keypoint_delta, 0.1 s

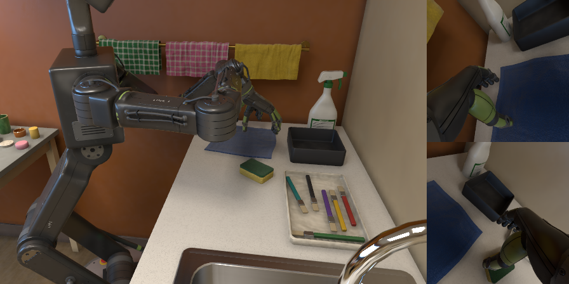R 157 448 969, 0 100 1, 100 0 3, 83, tips 15 -2 124, 21 94 125, 4 97 125, -12 97 122, -28 98 106. L 142 503 1187, -1 100 0, -96 0 -28, 83, tips 15 3 124, 21 -94 125, 4 -97 125, -13 -97 122, -28 -98 106. Base. Camera 1483, 0 46 89, 100 0 0

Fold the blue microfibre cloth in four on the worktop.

R503509504521501501479501498t500513500i500488500m500488500r500488500l501489503 L510503500520501506479500494t500487500i500512500m500512500r500512500l501511503 B500500500
